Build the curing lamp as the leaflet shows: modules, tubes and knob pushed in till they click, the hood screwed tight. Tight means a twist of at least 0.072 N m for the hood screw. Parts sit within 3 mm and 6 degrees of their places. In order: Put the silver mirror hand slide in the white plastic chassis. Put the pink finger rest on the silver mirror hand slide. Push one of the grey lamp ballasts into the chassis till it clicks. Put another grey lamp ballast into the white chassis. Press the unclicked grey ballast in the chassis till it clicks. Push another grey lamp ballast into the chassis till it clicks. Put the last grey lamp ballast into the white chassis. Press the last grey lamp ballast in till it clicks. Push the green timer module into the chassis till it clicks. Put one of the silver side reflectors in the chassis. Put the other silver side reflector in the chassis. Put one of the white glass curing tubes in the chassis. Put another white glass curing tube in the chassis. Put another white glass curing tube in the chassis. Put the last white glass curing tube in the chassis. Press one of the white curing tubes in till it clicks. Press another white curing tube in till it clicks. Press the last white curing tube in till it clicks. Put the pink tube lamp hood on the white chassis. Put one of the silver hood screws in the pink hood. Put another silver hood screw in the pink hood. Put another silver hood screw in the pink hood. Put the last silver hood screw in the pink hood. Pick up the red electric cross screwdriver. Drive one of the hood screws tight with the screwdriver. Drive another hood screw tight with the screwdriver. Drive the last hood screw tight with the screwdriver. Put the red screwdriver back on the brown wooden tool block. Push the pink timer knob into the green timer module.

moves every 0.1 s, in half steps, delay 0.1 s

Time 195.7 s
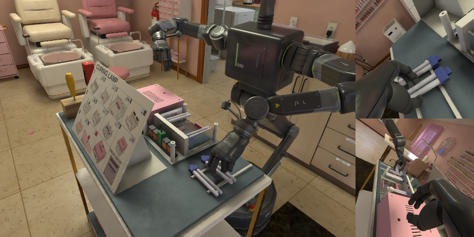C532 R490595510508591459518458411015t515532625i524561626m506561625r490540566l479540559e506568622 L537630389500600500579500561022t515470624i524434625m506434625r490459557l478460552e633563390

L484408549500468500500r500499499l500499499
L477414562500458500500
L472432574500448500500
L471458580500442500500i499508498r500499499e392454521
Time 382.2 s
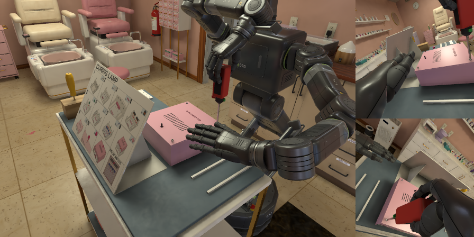C532 R540574431498600502410499456035t501520623i521566624m506573625r486570621l472567609e519526507 L533608378481585549580542457030t555396574i527356597m504346602r482355598l460378585e617585392

Rt528545482r501495499
R500510504
hold
hold
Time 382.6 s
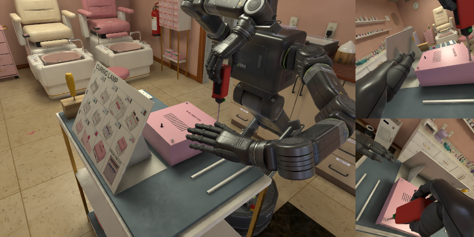C532 R540574431498600503410499456035t503520623i521567624m506573625r487569621l472567609e519526507 L533608378481585549580542457030t555396574i527356597m504346602r482355598l460378585e617585392

hold
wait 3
R500506504
R500500504
R500496504
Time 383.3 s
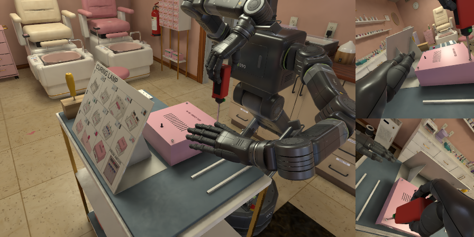C532 R540574431498600503410499456035t504520623i521567625m505573625r487569621l472567609e519526507 L533609378481585549580542457030t555396574i527356597m504346602r482355598l460378585e617585392

R502494504500504500500
R502492504500492500500
R502490504500478500500
R502488504500466500500
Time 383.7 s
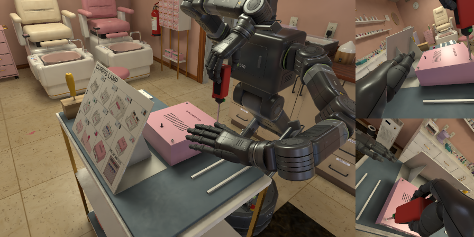C532 R540573431498600503412500452036t506520624i521568625m505573625r487569621l472567609e518526508 L533609378481585549580542457030t555396574i527356597m504346602r482355598l460378585e617585392

R502488504500462500500
R502488504500462500500t519543481i498478493m499484495r501496499
R503486506498462500500
R505486506498460500500t512541482i499474492e474508522
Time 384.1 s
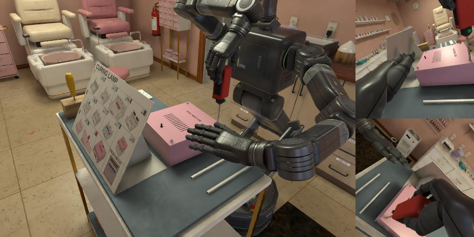C532 R540573431497600503429500429036t519522624i520573626m504574626r487566621l472567609e512528512 L533609378481585549580542457030t555396574i527356597m504346602r482355598l460378585e617585392

R505486506500460500500
R503486506500462500500
R501486506500466498500t503538483i500471491r500502501
R502484504500474498500t500537484m501488496
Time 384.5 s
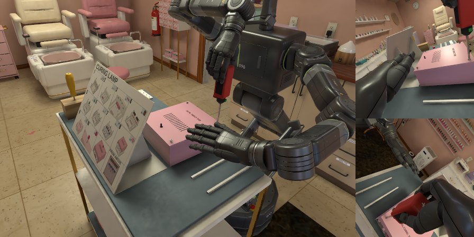C532 R540572431496600501456499410033t530525624i519574626m503570625r487563620l472567609e504532518 L533608378481585549580543457030t555396574i527356597m504346602r482355598l460378585e617585392

R504480504500486498500t497537484m501490496
R504484504500494498500t494537485i502473492m501491497r501497500
Rt491536485i503473492m501492497
Rt490536485
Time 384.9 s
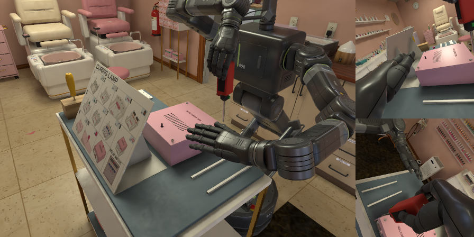C532 R541570432496600500465499406031t532525623i517574626m503568625r488563621l472567609e504532518 L533608378481585549580543457030t555396574i527356597m504346602r482355598l460378585e617585392

Rt488536485r500501500
Rt488537484i501472491m501490496
Rt489537484r501497499
Rt491538484i501473492r501494498
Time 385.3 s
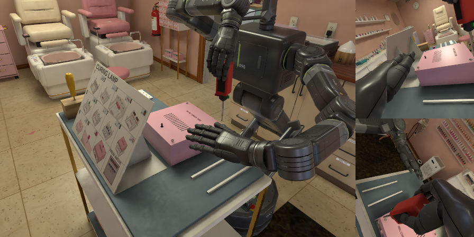C532 R540570431497600501465500406034t525524624i519574626m503571625r488566622l472567609e503533518 L533609378481585549580542457030t555396574i527356597m504346602r482355598l460378585e617585392

hold
R498494502
R487486493500506500500t496540484i499476493
R469480483500512502500
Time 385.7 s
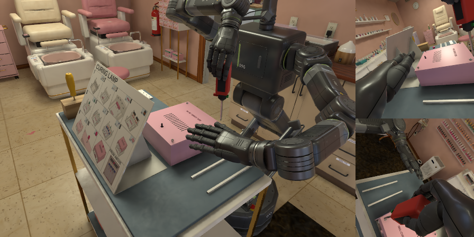C532 R540570431497600501465500406035t518521624i521572626m503571625r488568622l472567609e503533518 L533609378481585549580542457030t555396574i527356597m504346602r482355598l460378585e617585392

R447484467502520504500
R428494454502526504500t496541484e522500472
R416498447502530502500e525504468
R416498447500532504500e529508462
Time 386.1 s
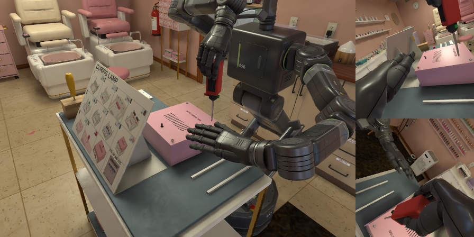C532 R530568425496600502453500412036t517521624i520571626m503571625r487568622l472567609e506532515 L533609378481585549580542457030t555396574i527356597m504346602r482355598l460378585e617585392

R418498449500530504500e534512457
R420500449500530504500e540516449
R424498451500528504500e549518444
R429498456500528504500
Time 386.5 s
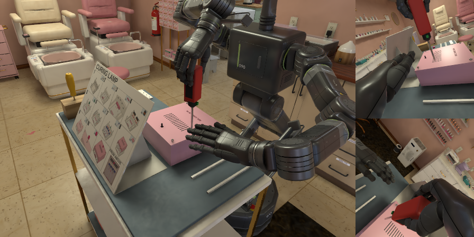C532 R513568413495600504435500424036t514520624i520570626m503572625r487569622l472567609e513535507 L533609378481585549580542457030t555396574i527356597m504346602r482355598l460378585e617585392

R439498465500522504500
R456496474500516504500
R475496488500510504500
hold
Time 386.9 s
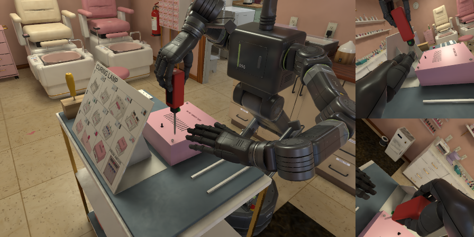C532 R500569405494600506424500435036t514520624i520570626m503572625r487569622l472567609e524539496 L533609378481585549580542457030t555396574i527356597m504346602r482355598l460378585e617585392

hold
hold
hold
R502496504
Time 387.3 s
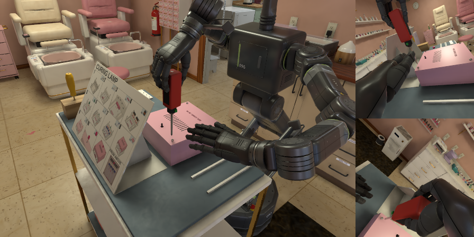C532 R499569404493600506423499436036t514520624i520570626m503572625r487569622l472567609e526540494 L533608378481585549580542457030t555396574i527356597m504346602r482355598l460378585e617585392

hold
R504500502498500500500
R506504501
R506506501
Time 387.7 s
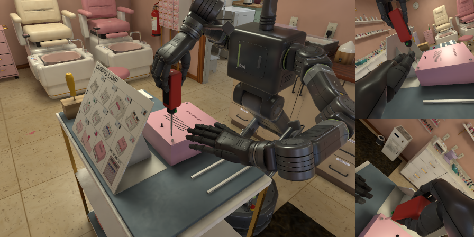C532 R499569404493600506423498436036t514520624i520570626m503572625r487569622l472567609e526540494 L533609378481585549580542457030t555396574i527356597m504346602r482355598l460378585e617585392

R504502502i501479493m501488496r501490497
hold
hold
hold
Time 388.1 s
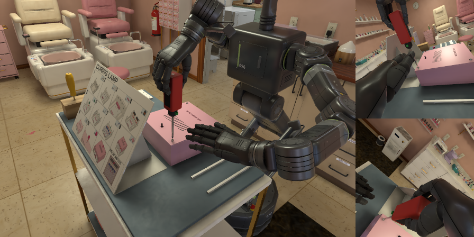C532 R500570403493600505423498437036t514520624i521570625m504572625r487569622l472567609e526541494 L533609378481585549580542457030t555396574i527356597m504346602r482355598l460378585e617585392

Rt501542484i499480494
R501496508
hold
hold
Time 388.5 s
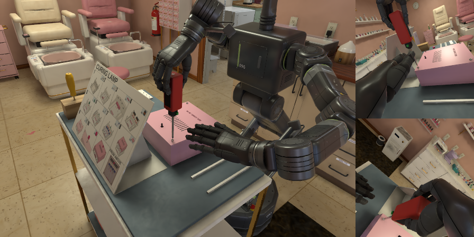C532 R500570403493600505423498436036t514520624i521570625m504572625r487569622l472567609e525541494 L533609378481585549580542457030t555396574i527356597m504346602r482355598l460378585e617585392

R501496506
hold
Rt502542483r501490496
hold
R500500504
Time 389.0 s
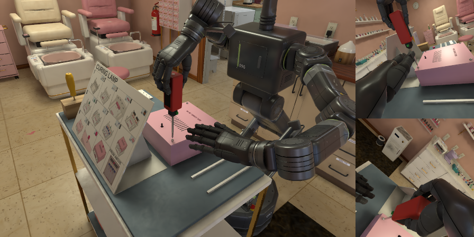C532 R500570403493600505423498437036t514520624i521570625m504572625r487569621l472567609e525540495 L533609378481585549580542457030t555396574i527356597m504346602r482355598l460378585e617585392

R500502504r501492497
R500502504
R499502506
R501504506
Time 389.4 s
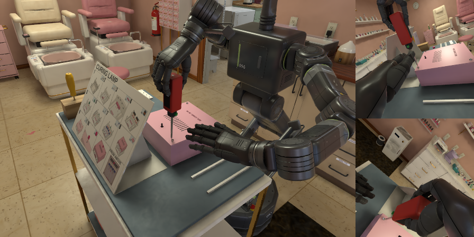C532 R499571403493600505423498437036t514520624i521570625m504572625r488569621l472567609e524541495 L533609378481585549580542457030t555396574i527356597m504346602r482355598l460378585e617585392

R501504506t503542484r501492498
R502506504
R502510502
R502510502
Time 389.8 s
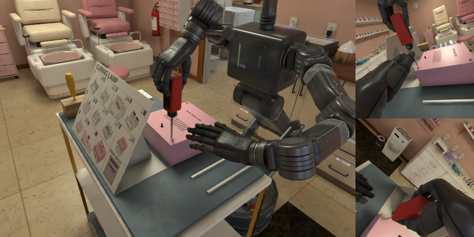C532 R499572404493600505423498437036t514520624i521570625m504572625r488569621l472567609e524541495 L533608378481585549580542457030t555396574i527356597m504346602r482355598l460378585e617585392

hold
hold
hold
hold
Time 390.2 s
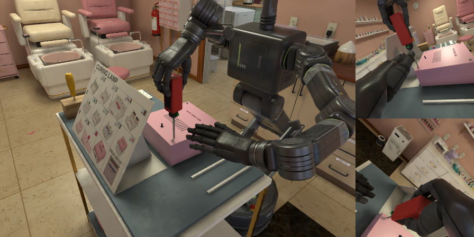C532 R500572404493600505423498437036t514520624i521570625m504572625r488570621l472567609e524541495 L533609378481585549580542457030t555396574i527356597m504346602r482355598l460378585e617585392

hold
hold
Rt504542484
hold
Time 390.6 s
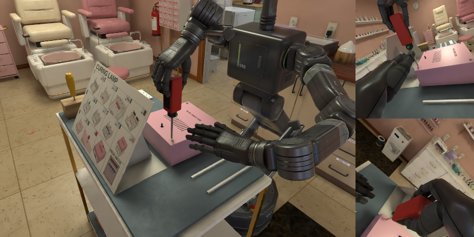C532 R499572404493600505423498437036t514520624i521570625m504572625r488569621l472567609e524541495 L533609378481585549580542457030t555396574i527356597m504346602r482355598l460378585e617585392

hold
R500500502
R500490504
R502482504
